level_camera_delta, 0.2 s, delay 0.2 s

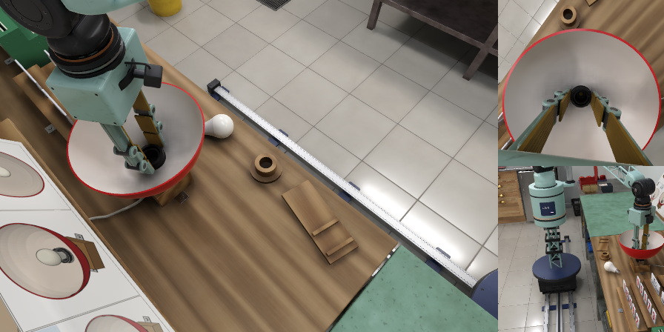R -231 545 358, -1 100 0, -22 0 -98, 51. Camera 670, -6 86 50, 100 7 0

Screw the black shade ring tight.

R500500503500577500493
